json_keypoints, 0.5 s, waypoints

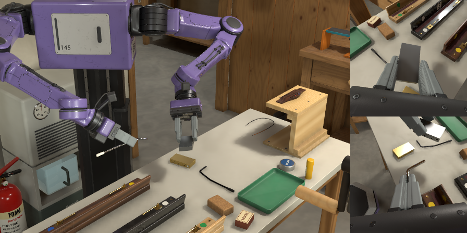R 470 204 122, -25 73 -63, 83 50 24, 3. L 440 373 122, 80 4 -59, -7 -98 -17, 39. Camera 1767 398 857, -89 -4 -45, -4 100 -1
{"right": {"points": [500.4, 116.1, 197.6, 460.3, 198.1, 118.7, 479.9, 209.7, 124.4]}, "left": {"points": [343.5, 367.5, 193.6, 437.7, 343.4, 117.2, 442.2, 401.7, 127.4]}}

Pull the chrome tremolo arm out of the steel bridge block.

{"right": {"points": [494.6, 130.6, 206.1, 466.0, 216.6, 126.8, 484.5, 223.6, 130.3]}, "left": {"points": [331.1, 368.6, 171.0, 427.3, 385.2, 96.9, 410.6, 431.3, 102.0]}}
